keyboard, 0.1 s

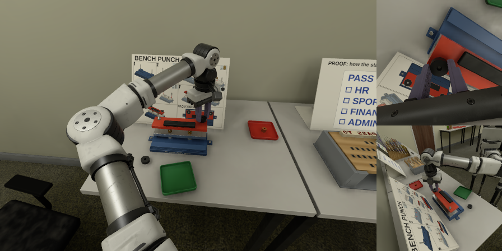R 55 402 531, 1 100 0, -81 0 -59, 29. Base. Head 5 40. Camera 516, 0 64 77, 100 0 0

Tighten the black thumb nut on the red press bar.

> e13 x10
